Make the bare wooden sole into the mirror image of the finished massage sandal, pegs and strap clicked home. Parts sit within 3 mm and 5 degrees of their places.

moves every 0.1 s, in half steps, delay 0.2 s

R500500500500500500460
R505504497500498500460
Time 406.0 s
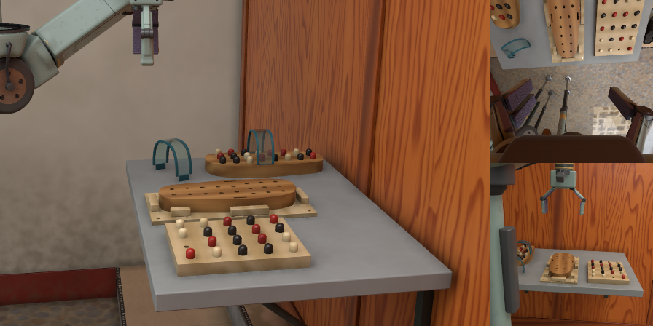C517 R465548555500600500515500401120e452520638

R513512495500494500460
R526524487500486500460
R539536482500482500460
R553548474500480500460
R566560468500478500460
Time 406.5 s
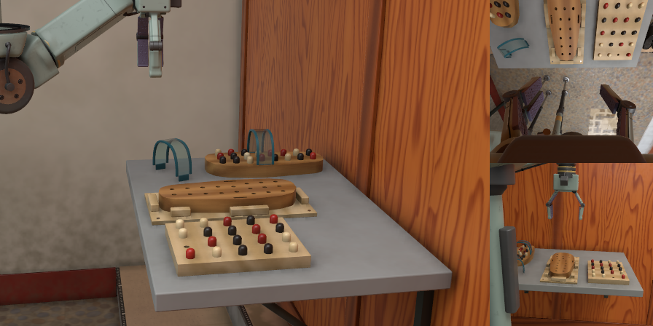C517 R470553552500600500523500403088e453521636

R571564463499478498460e547544465
R573568462499478498460e549552465
R575570462499478498463
R575568464499478498500
R573568462498480499500
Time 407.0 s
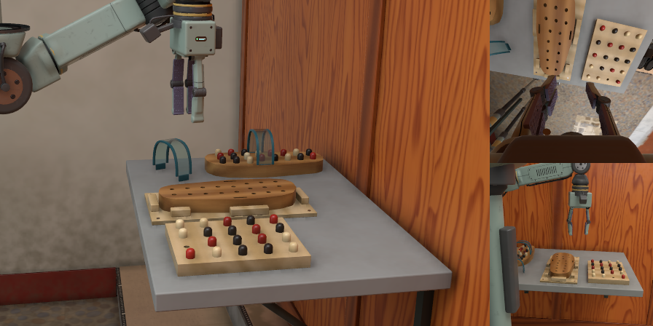C517 R489570543499600501542501409043e464530627

R570572465498480499500
R566578468499478498500
R562582469499478498500
R545578476499478498500
R528570487499478498500
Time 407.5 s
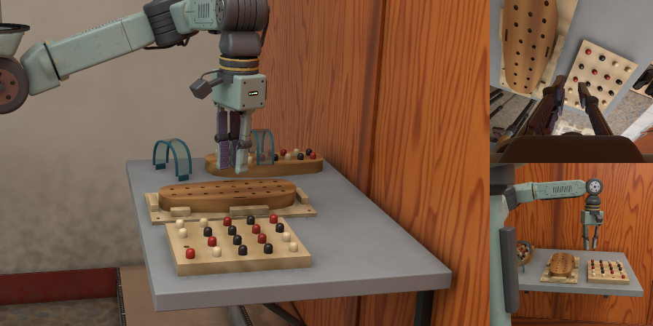C517 R507591534499600500559501419024e471539616

R513552495499482498500
R506532498499488498500
R499514498
hold
R500500500
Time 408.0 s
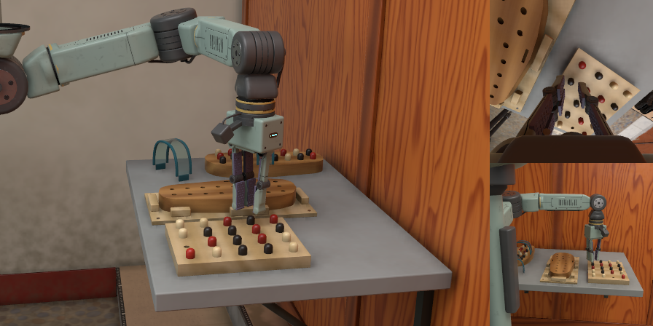C517 R511603532500600500570501428024e473544614

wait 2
R500502500
R501512502
R503524503
R502524501
R500518500
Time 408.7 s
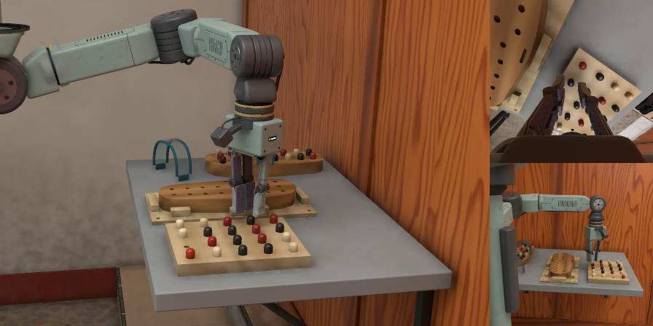C517 R511605532500600500570500428024e474546614

hold
R500504500
R500502500498498501476
hold
R500498500500500500500
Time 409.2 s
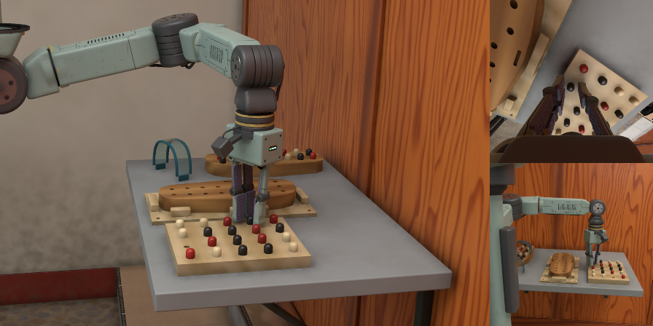C517 R511608532500600500570500429024e474547615

hold
R500500500
hold
hold
hold
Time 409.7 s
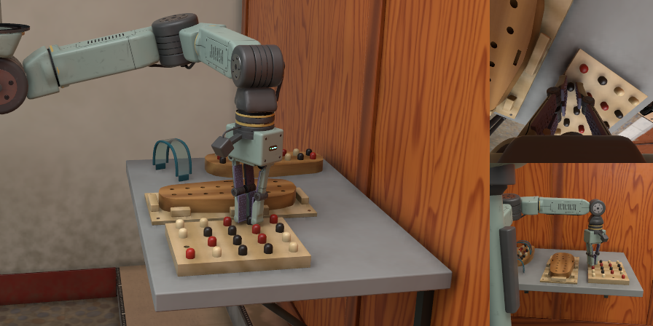C517 R511608532500600500570500429012e474547615

hold
hold
R500498500
R500488500
R501476502
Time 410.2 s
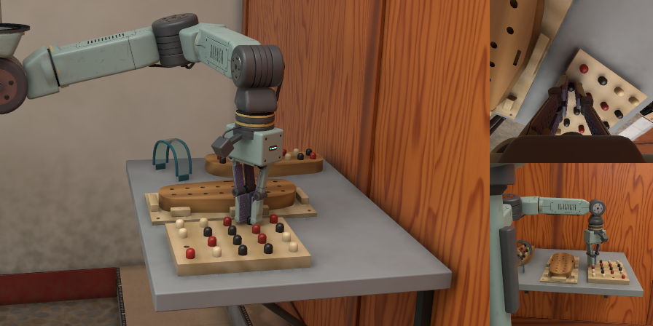C517 R511608532500600500570500429011e474547615

R504458509500498500500
R509446520500494500500
R519452543500492500500
R529466563500492500500
R536484575500494500500
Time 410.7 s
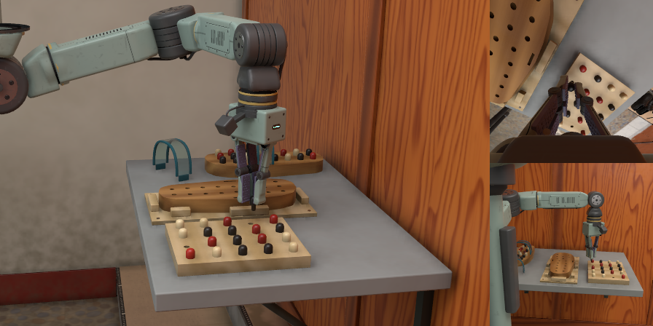C517 R513597537500600500572500431011e472542617

R537494579500494500500
R537500579500492500500
R535504578500492500500
R530512569502494499500
R527518555502494499500
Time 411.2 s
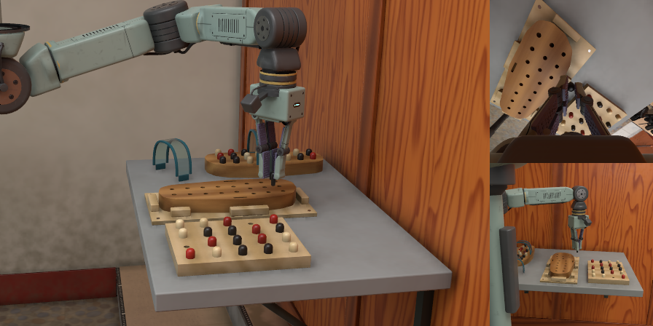C517 R523595558500600499577499436011e468542629

R517518533
R505514513500498500500
R501508504500498500500
R500504500
R500502500
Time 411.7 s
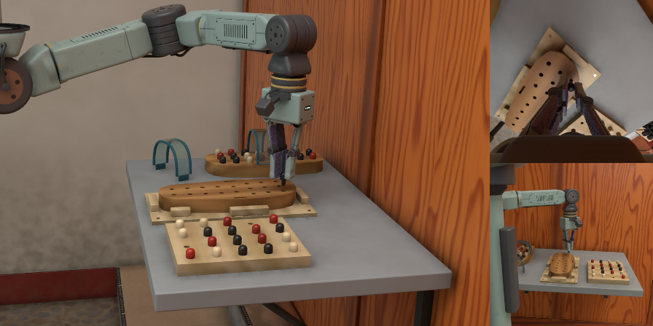C517 R527599566500600500579500439011e467544633

hold
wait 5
R499506498
R499512498
R499516498
R500514500
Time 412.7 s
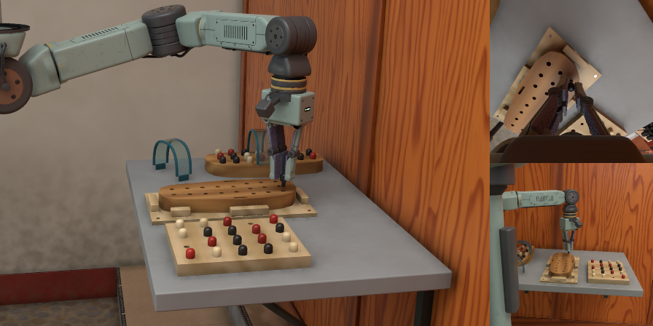C517 R527600566500600500579500439011e467545633

R500518500
R500524500
R500528500
R500528500
R500528500
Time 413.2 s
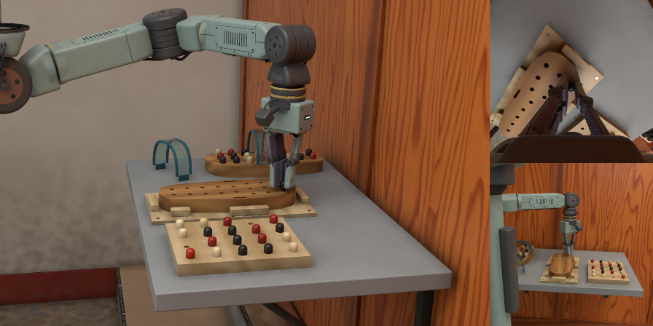C517 R527603566500600500579499439011e467547634

R500520500
R500510500
R500502500
R500498500
R500496500
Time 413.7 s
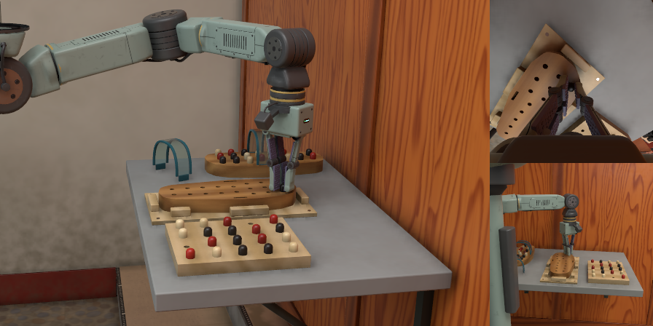C517 R527604566500600499579500439011e467547634

hold
hold
R500496500
hold
hold
hold
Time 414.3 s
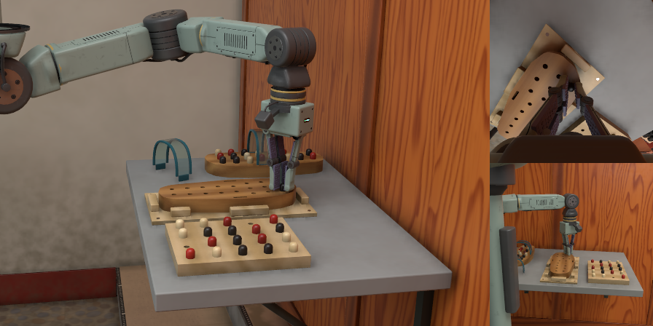C517 R527604566500600499579500439011e467547634

R500502500
R500504500500500500510
R500504500500500500508
hold
hold
R500498500
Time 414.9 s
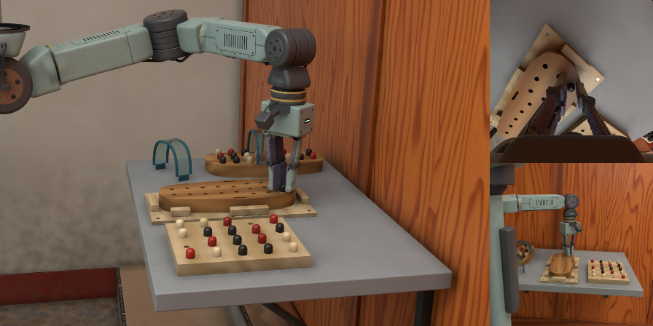C517 R527604566500600499579500439019e467547634

R500488500
R498474494
R494468470500496500500
R490472445502492499505
R487484427502492499500
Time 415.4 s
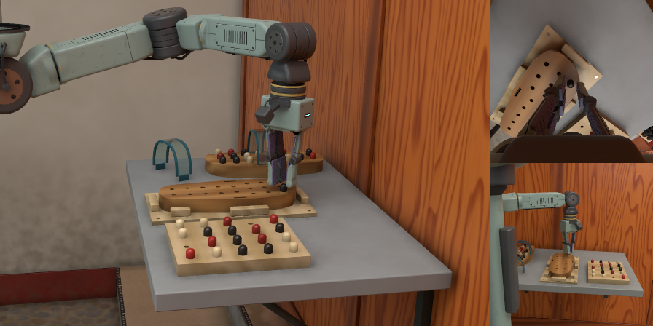C517 R526600564500600499580500440019e467545632

R486494421500492500500
R486500421500492500500
R483506420500492500500
R486516429500492500500
R490522445498492501500
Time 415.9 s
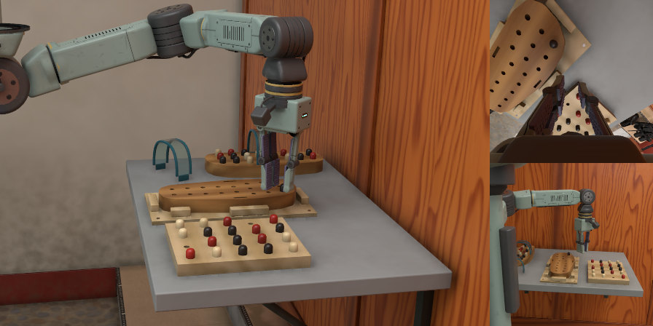C517 R522598543500600500584500446024e472543617

R495522466498494499500
R498516486499496498500
R499508498500498500500
hold
hold
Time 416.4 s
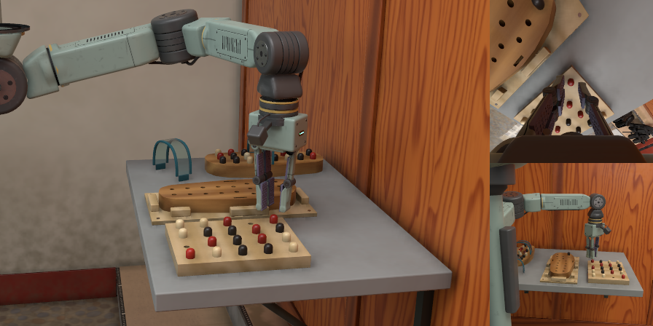C517 R521603535500600500587500450024e474545612

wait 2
R500512500
R500524500
R500526500
R500516500
R501508502
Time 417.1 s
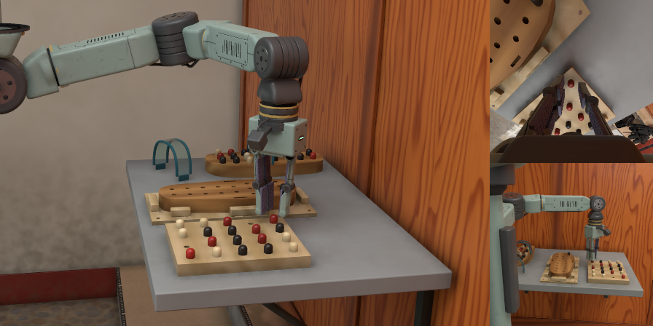C517 R521606534500600500587500450024e474547612

R501504502
hold
R500500500500500500476
hold
hold
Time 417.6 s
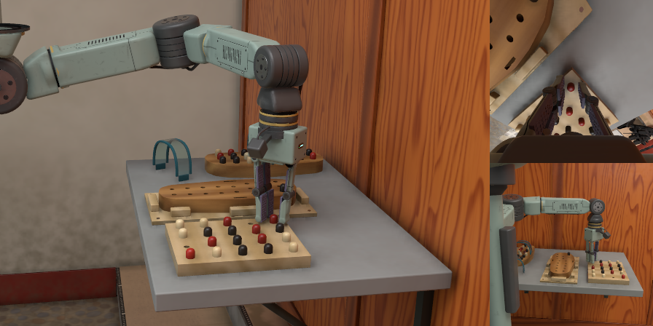C517 R521608535500600500587500450024e475547612

hold
hold
hold
hold
hold
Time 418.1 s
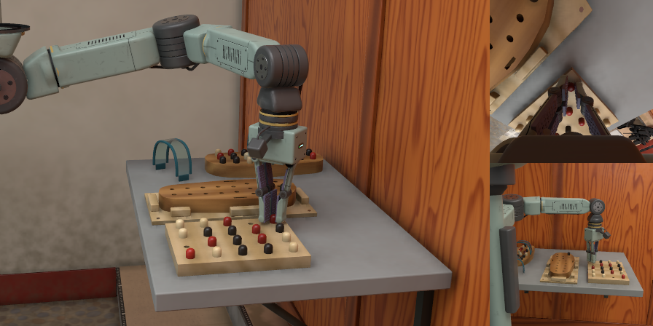C517 R521608535500600500587500450012e475547612

hold
R500490500
R498476501
R500456508
R504444522
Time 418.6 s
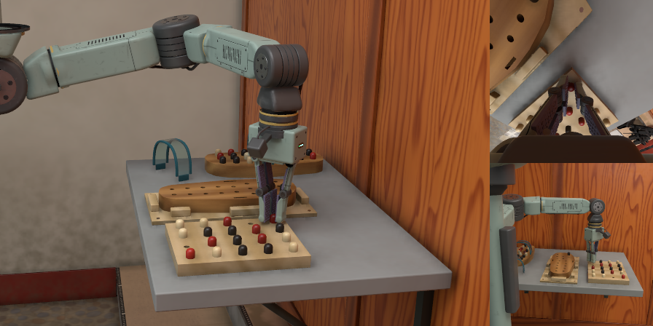C517 R521606535500600500587500450011e474546612

R506452548
R506468573
R510484586
R511494590
R511500590
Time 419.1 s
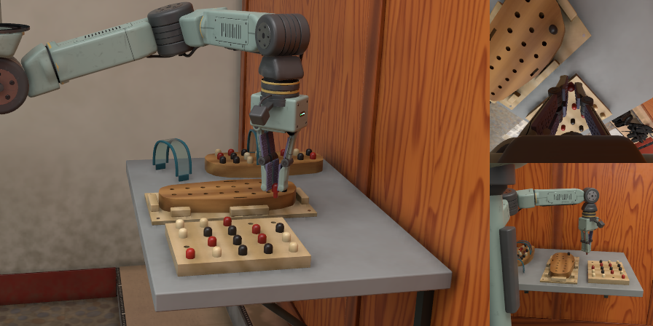C517 R522595547500600500587499450011e470541623

R510504588
R507512577
R508518562
R506518538
R502514514
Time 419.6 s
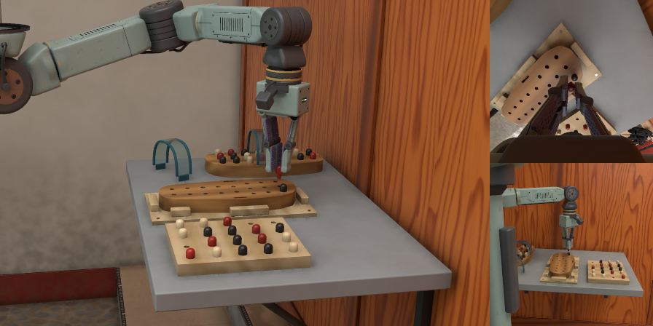C517 R525596569500600499587500450011e464543637

R499508502
R500504500
hold
hold
hold
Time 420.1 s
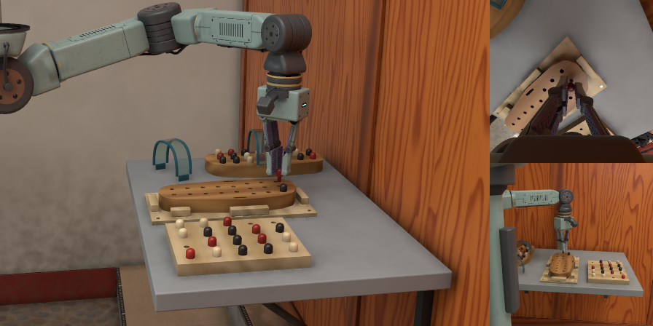C517 R525599573500600500587500450011e464544639

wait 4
R500506500
R500514500
R500516500
R500514500
R500518500
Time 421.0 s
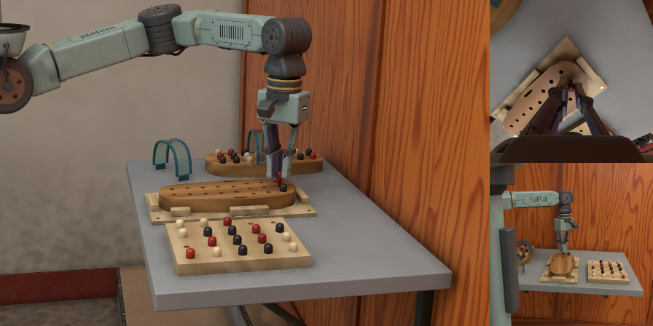C517 R525601573500600500587500450011e464545639

R500524500
R500528500
R500528500
R500522500
R500520500
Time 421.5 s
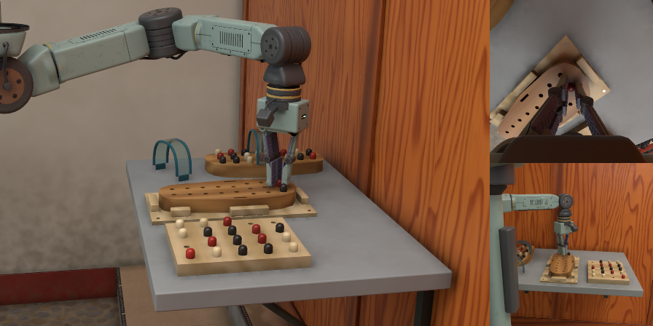C517 R525604573501600500587499450011e464547639

R500512500
R500502500
R500498500
R500496500
hold
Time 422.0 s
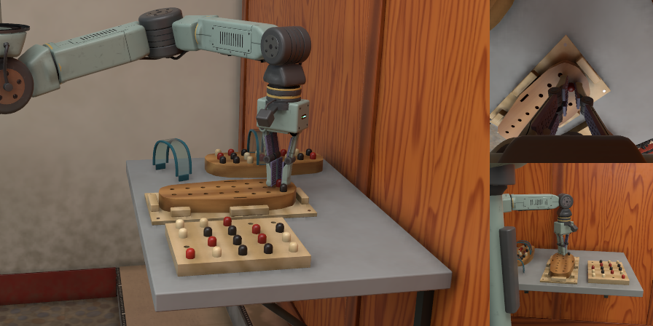C517 R525604573500600500587500450011e464546639

hold
hold
R500500500
R500504500500500500510
R500504500500500500508
hold
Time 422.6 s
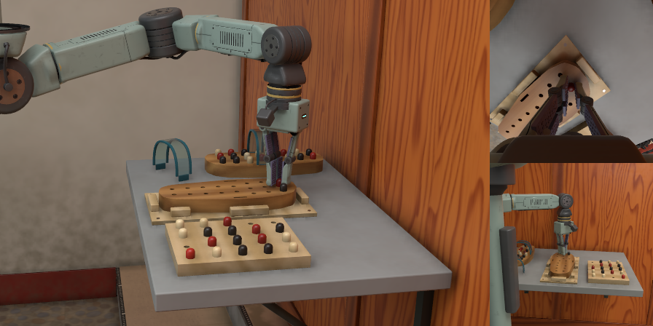C517 R525604573500600500587500450011e464546639

hold
R500498500
R500486500
R497474497
R482468478500504500500
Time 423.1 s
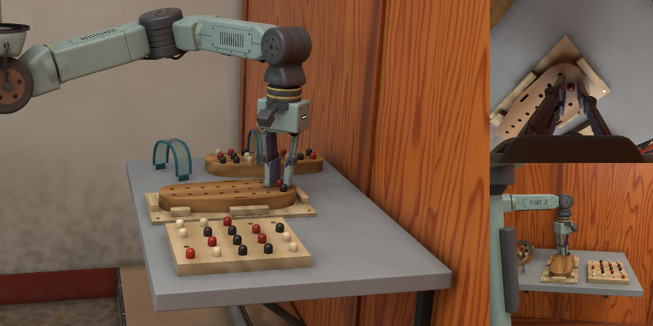C517 R525604573500600500587500450019e464546639

R466474455500510500505
R452484436500512500500
R444492428500512500500
R441498422500512500500
R443500424500512500500
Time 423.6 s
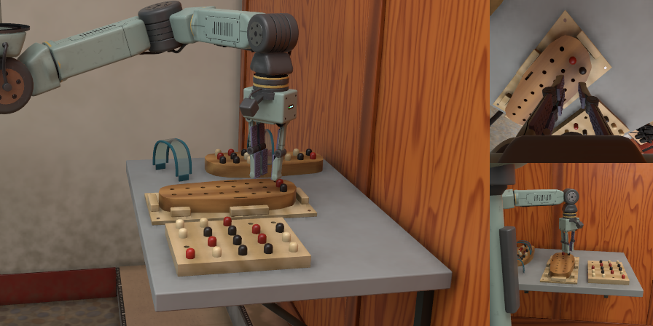C517 R516598560500600500582500443024e465542635

R443500424501512502500
R441500424501512502500
R441502422498512501500
R444504426498512501500
R453514438500512500500
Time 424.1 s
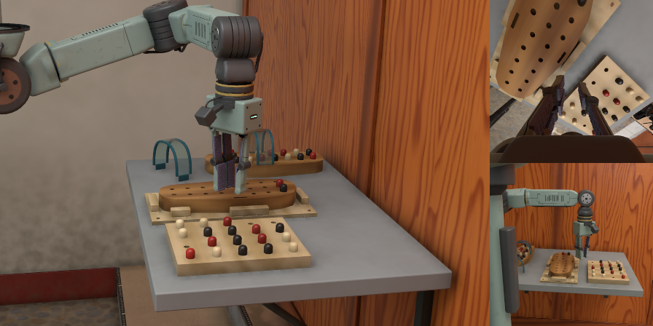C517 R500598539500600500575500434024e469540624

R463524452500510500500
R480522472498508501500
R493516489
hold
hold
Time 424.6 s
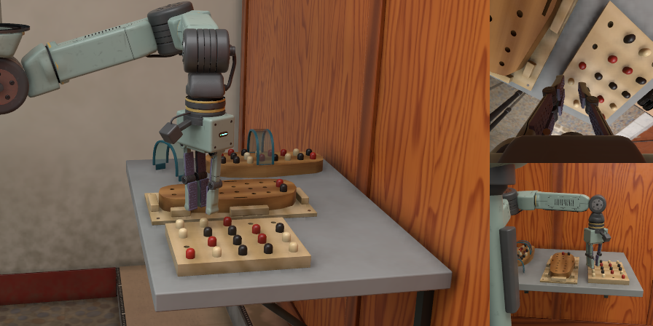C517 R492602528500600500570500429024e472542617

hold
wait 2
R500514500
R500526500
R500524500
R500514500
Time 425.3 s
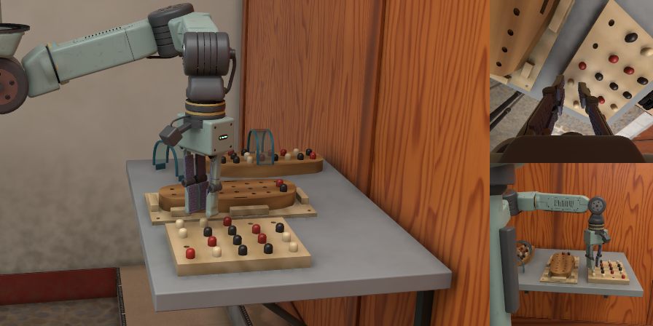C517 R492605528500600499570499429024e472543617

R500508500
hold
R500502500
R500502500500502500476
hold
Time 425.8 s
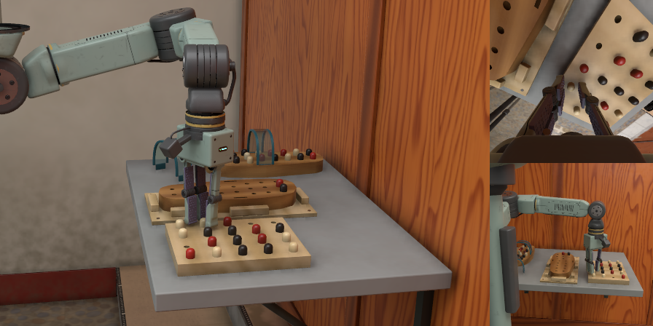C517 R492608528500600500570500429024e473544617

hold
hold
hold
hold
hold
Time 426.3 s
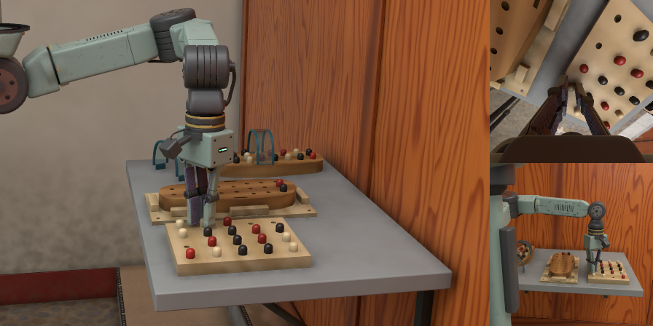C517 R492608528500600500569500428012e473545617

hold
R500498500
R500488500
R501474502500498500500
R506456509500494500500
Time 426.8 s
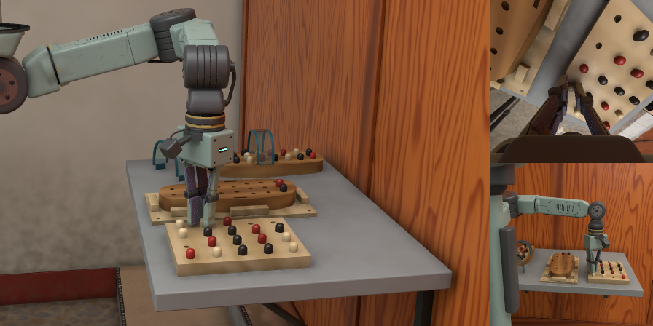C517 R492607528500600500569500428011e473544617

R513446519500492500500
R528450542501490502500
R539466564502490501500
R549484578500490500500
R550494582500490500500
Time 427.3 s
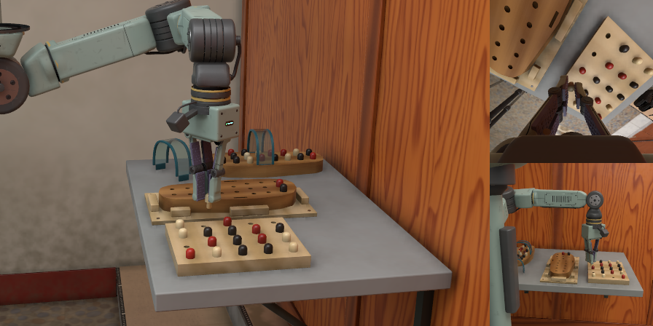C517 R496596535500600500574500433011e469539623

R550500580500490500500
R552500580502490499500
R552500580502490499500
R552500580502490499500
R550502580500490500500
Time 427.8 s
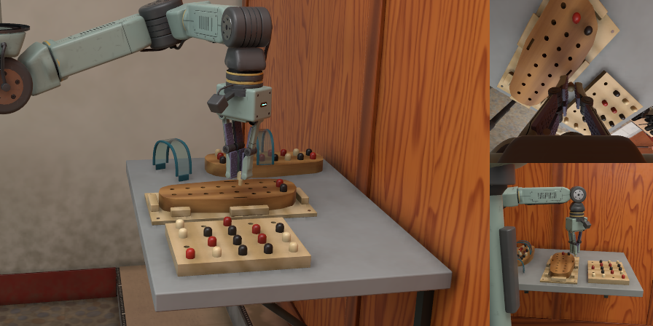C517 R510595557500600500580500440011e464541636

R550504580500490500500
R542512568500490500500
R534518551501490498500
R521518532501492498500
R507514513
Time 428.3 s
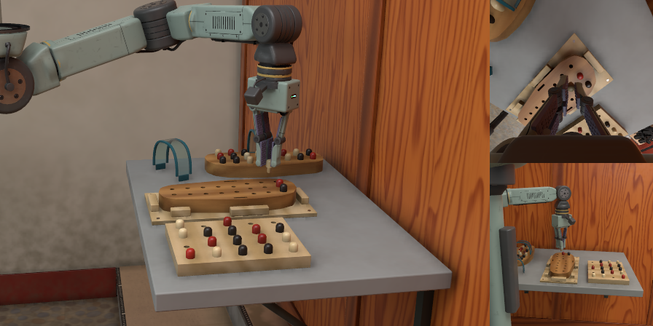C517 R522596577499600499585500448011e461544643

hold
R500504500
hold
hold
hold
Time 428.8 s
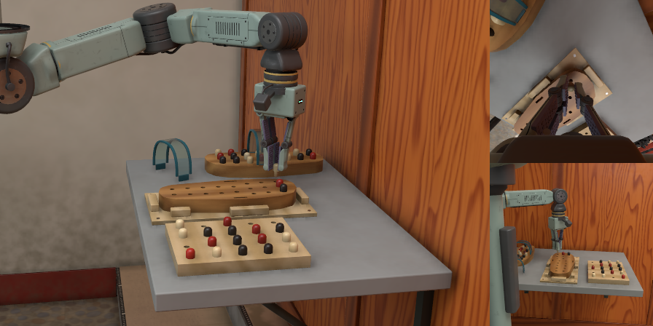C517 R524599579500600500587500450011e461544644

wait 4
R500508500
R499514498
R499516498
R500514500
R500516500
R500522500
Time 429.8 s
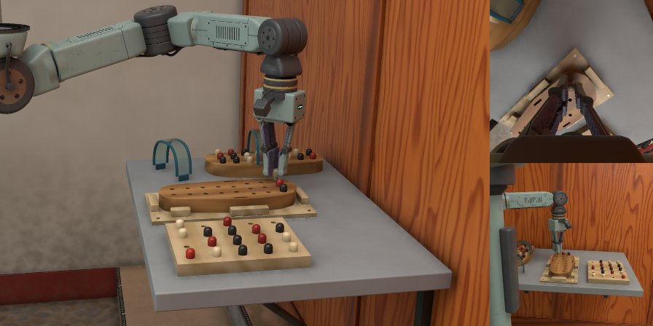C517 R524602579500600500587500450011e461546644

R500526500
R500528500
hold
hold
R500510500
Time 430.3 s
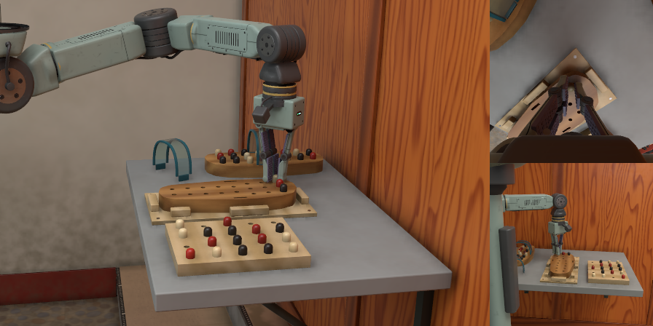C517 R524604579501600500587499450011e461547644

R500500500
R500496500
R500494500
hold
hold
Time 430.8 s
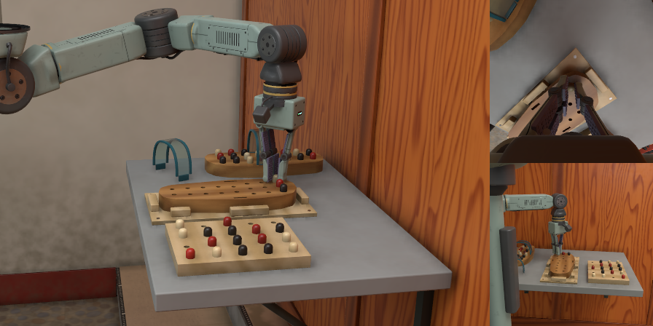C517 R524604579500600500587500450011e461547644

hold
R500502500
R500504500500498500510
R500504500500498500508
R500500500500500500500
R500500500
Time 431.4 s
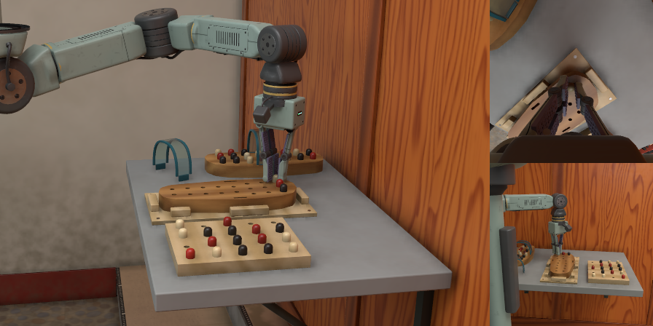C517 R524604579500600500587500451016e461547644

R500498500
R500488500
R501474496
R499470471500504500500
R498474443500510500505
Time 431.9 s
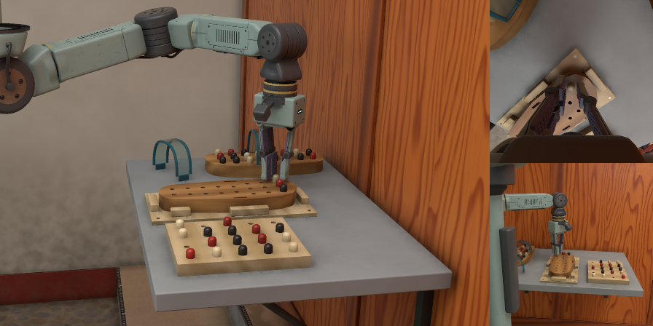C517 R524602579500600500587500450019e461546644

R498484422500512500500
R500492411500512500500
R498498403500512500500
R498500403500512500500
R498500405500512500500
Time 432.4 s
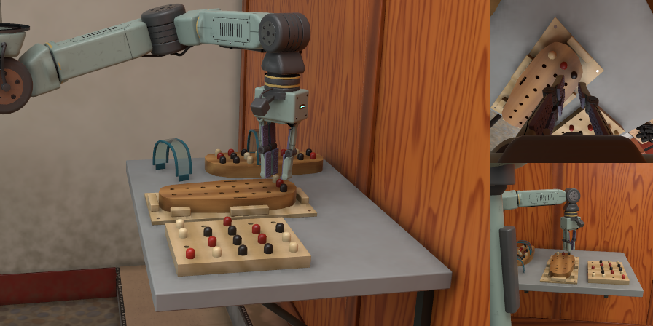C517 R524598558500600500581500442024e468544629

R498500405500512500500
R499502407499512498500
R499506409499512498500
R498516420499512498500
R499524440498512501500
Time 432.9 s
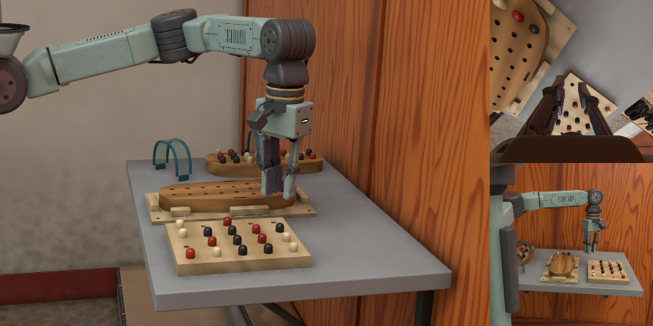C517 R523598533500600500574500433024e475545608

R500522467498508501500
R501514489499504498500
R499508498
hold
hold
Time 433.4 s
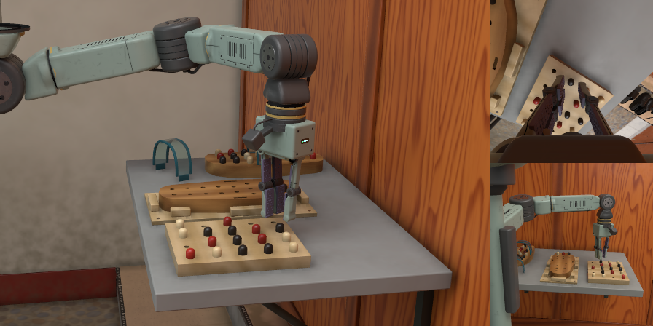C517 R523603525500600500570500428024e476547602

hold
hold
R500512500
R501524502
R501524502
R500516500
